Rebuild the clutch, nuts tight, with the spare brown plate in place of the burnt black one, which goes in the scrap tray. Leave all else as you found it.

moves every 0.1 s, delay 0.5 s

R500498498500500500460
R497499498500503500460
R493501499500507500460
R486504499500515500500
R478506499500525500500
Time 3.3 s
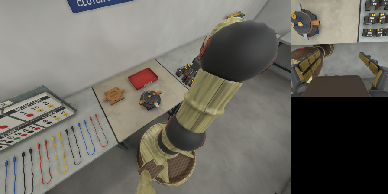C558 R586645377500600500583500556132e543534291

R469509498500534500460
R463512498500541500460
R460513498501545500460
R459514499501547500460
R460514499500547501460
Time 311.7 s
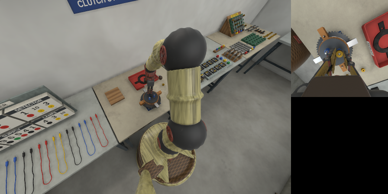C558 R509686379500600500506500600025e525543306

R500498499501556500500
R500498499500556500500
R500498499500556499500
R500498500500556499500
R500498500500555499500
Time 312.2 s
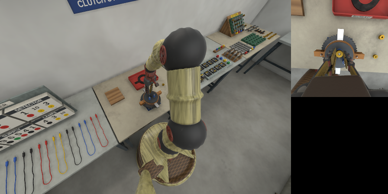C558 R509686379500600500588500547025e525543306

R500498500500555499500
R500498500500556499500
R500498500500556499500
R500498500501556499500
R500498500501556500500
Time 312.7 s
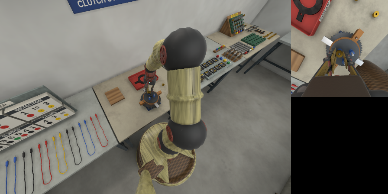C558 R509686379500600500586500449025e525543306

R500498500501556500500
R501498499500557500500
R501498500500557500500
R501498500500553500500
R501498499501534499500
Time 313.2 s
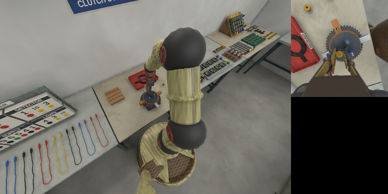C558 R509686379500600500512500401025e524543306

R501498499501514500500
R501498499500503500500
hold
hold
R501498500500500500510
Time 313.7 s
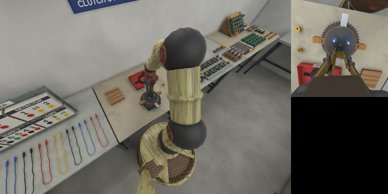C558 R509686379500600500423500436025e524543306

R501498500500500500508
hold
hold
hold
R500499498
hold
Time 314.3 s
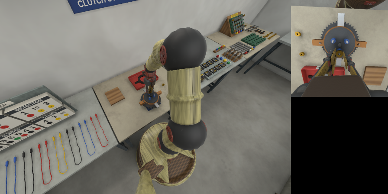C558 R509686379500600500422500438024e525543306

hold
hold
R500493499
R502486500500499500500
R509480502500492500500
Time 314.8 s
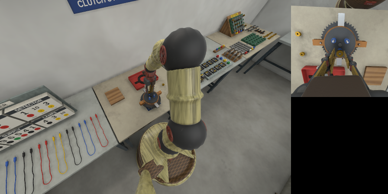C558 R509686379500600500422500438033e525543306

R519479506500483500500
R533486511500471500500
R544495514500461500500
R549499516500455500500
R550499517500453500500
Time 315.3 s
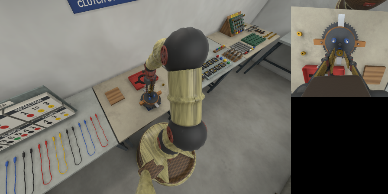C558 R510681379500600500425500434033e526541303

R550498517500453500500
R550499516500453499500
R550499516501453499500
R548501516501453499500
R542507514501453499500
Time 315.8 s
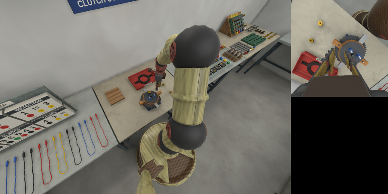C558 R532678387499600500485500401033e532542307

R536514511501453499500
R527522508500452499500
R519530506500453499500
R510539502501454500500
R505543500501456500500
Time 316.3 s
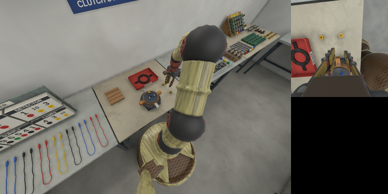C558 R557680396499600500565501424033e541546315

R501541498501463499500
R499535498501473499500
R499525499501485500500
R499516498
R500506498
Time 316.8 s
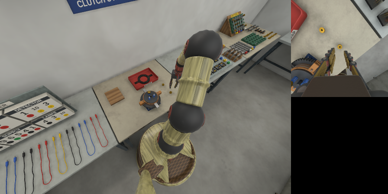C558 R566695399499600499600501492033e547553324

R499501498
hold
hold
R500498499
hold
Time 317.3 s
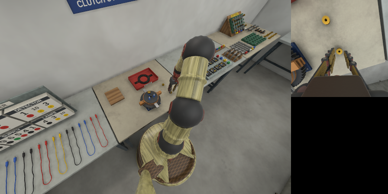C558 R566710399499600500597501525033e549561333

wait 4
R499498498
hold
hold
hold
R499501499
R499505499
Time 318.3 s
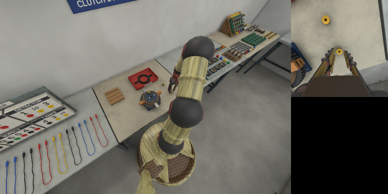C558 R566710399500600500597500525033e549561333

R499509499
R499511499
R499510499
R500507499
R500503498
hold
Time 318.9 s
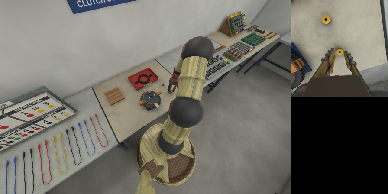C558 R566712399500600500597500525033e549562334

hold
hold
R500498499500500500486
hold
hold
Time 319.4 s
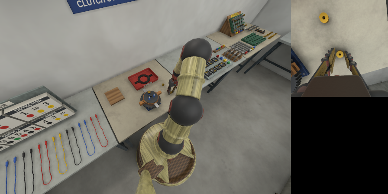C558 R566717399500600500597501525033e550565337

hold
hold
hold
hold
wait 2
R499498499500500500490
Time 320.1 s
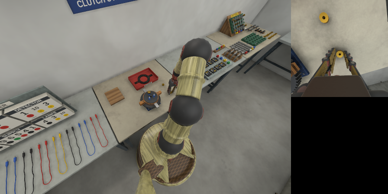C558 R566717399500600500597500525026e550565337

hold
hold
hold
hold
hold
hold
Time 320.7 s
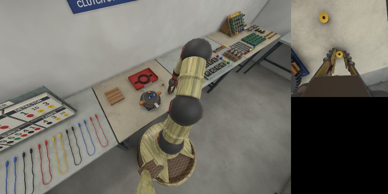C558 R566717399500600500597501525025e550565337

R500492499
R500484499501498499500
R500471499501491500500
R500461498500482500500
R500451499500471500500
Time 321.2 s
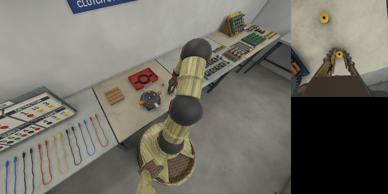C558 R566717399500600500597501525025e550565337

R499447499500462500500
R497445498499456500500
R494447496499454500500
R483458490499453500500
R471470483500452500500
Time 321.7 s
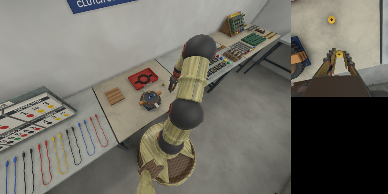C558 R566701399500600501587500549025e547556328

R460484476500453501500
R455493472499455501500
R453498471499456501500
R452499471500456501500
R452499471500457501500
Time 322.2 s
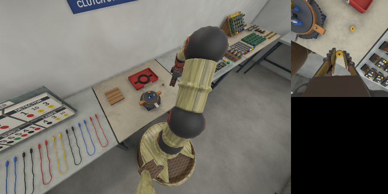C558 R559678395501600500522500598025e541545313

R452498471500457501500
R453498471499457501500
R454499471499458501500
R459500475499463501500
R466502480499469501500
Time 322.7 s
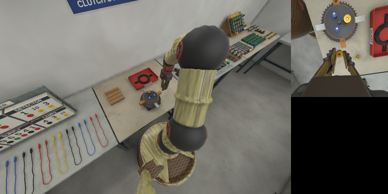C558 R537677382501600500450500587025e534541303

R479506487499480502500
R490509493500490502500
R498506498500497501500
R500501499
hold
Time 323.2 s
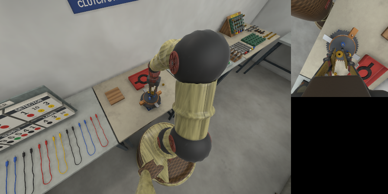C558 R512677368501600500403501525025e528538292

hold
hold
hold
R501499500
R502499500
hold
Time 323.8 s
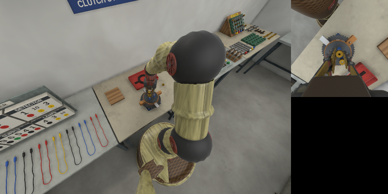C558 R509680366500600500401500517025e527539293

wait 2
R500502499
R501505500
R501507500
R501507499
R501507498
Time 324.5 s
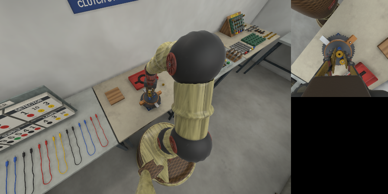C558 R509680366500600500401500517025e527539293

R500506499
R500503499
hold
hold
R501499499500523500500
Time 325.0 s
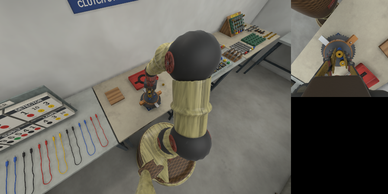C558 R509684366500600500401500517025e526540296

R501499499500546500500
R501499499500556500500
R500499499500556500500
R500499499500556500500
R500499499500557500500
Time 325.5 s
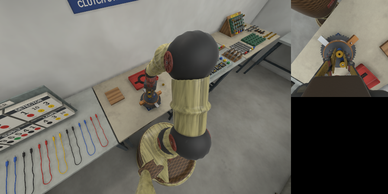C558 R509685366500600500402500520025e526540297

R500499499500557499500
R500499499500556499500
R500499499500556500500
R500499499500557500500
R500499499500557500500
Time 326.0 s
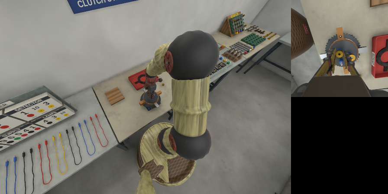C558 R509685366500600500466500594025e526540296

R500499499500557500500
R500499499500557500500
R500499500500556500500
R500499500500556499500
R500499500500557499500
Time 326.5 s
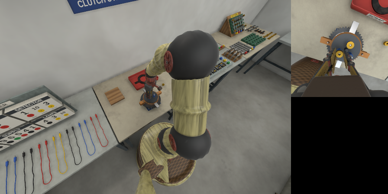C558 R509685366500600500564500577024e526540297

R500499500501557499500
R500499500501557499500
R500499500500556500500
R500499500500556500500
R500499500500557500500
